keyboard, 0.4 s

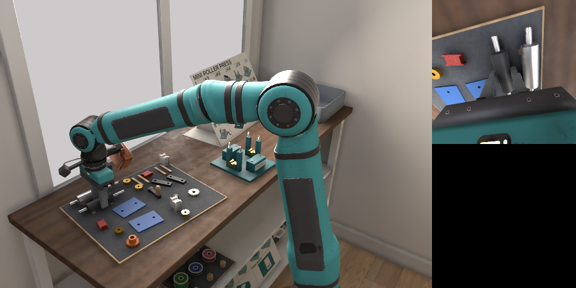R -334 711 954, 0 100 0, -72 0 70, 29. Camera 740, 1 47 88, 100 -2 0

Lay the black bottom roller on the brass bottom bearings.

> d36 r45 w20 x29
